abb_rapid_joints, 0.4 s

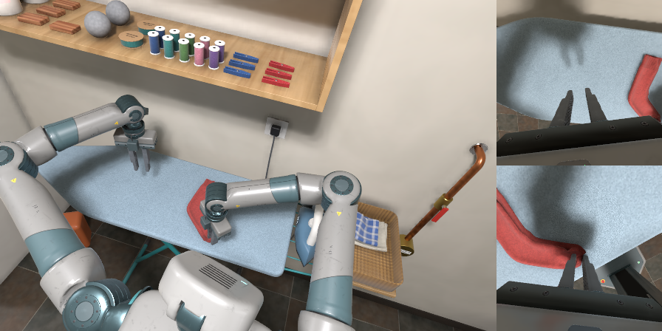R joints 106 3 -101 113 -83 73 -30, 437 106 894, 5 5 -100, -67 -74 -7, 16. L joints 118 62 -109 99 -76 94 -129, 570 433 1000, 0 0 -100, 25 -97 0, 30. Torso joints 612. Base. Camera -81 -56 1844, 69 10 -72, 27 -96 11
T_ROB_R: MoveAbsJ [105.8,3.0,-101.4,112.7,-82.8,72.5,-29.8], vmax, fine, tool0;
T_ROB_R: g_MoveTo 15.9;
T_ROB_L: MoveAbsJ [118.3,61.8,-108.6,99.3,-76.1,94.3,-129.4], vmax, fine, tool0;
T_ROB_L: g_MoveTo 29.9;
Set_torso [611.7];
Set_base [0.0,0.0,0.0];

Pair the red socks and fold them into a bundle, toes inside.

T_ROB_R: MoveAbsJ [105.1,2.1,-101.8,110.8,-83.0,72.5,-30.8], vmax, fine, tool0;
T_ROB_R: g_MoveTo 0.9;
T_ROB_L: MoveAbsJ [118.3,61.7,-108.6,99.0,-76.0,94.3,-129.6], vmax, fine, tool0;
Set_base [0.1,0.2,0.0];
